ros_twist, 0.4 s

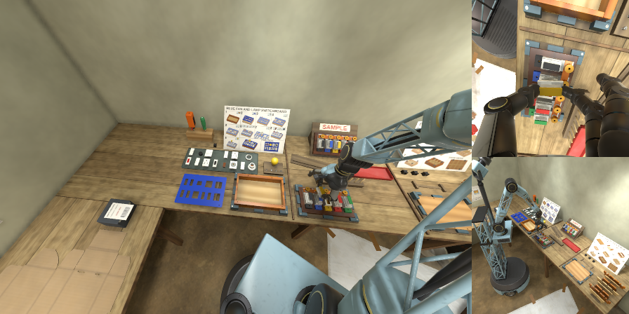R 533 98 151, 0 1 -100, 80 60 0, 35, tips 0 -30 175, 30 94 176, 0 29 178, -30 97 176. Base. Head 35 52. Camera 2 246 864, 50 36 -79, 58 -82 0

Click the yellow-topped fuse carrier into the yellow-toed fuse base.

twist: {linear: {x: 0.067, y: -0.128, z: -0.057}, angular: {x: 0.00, y: 0.00, z: -0.27}}
gripper: {position: 0.021}
thumb: {thumb_x: 0.000, thumb_y: 0.000, thumb_z: 0.000}
index: {index_x: 0.000, index_y: 0.000, index_z: 0.000}
middle: {middle_x: 0.000, middle_y: 0.000, middle_z: 0.000}
ring: {ring_x: 0.000, ring_y: 0.000, ring_z: 0.000}
cmd_vel: {linear: {x: 0.000, y: 0.000}, angular: {z: 0.000}}
head: {pan: 0.00, tilt: 0.00}
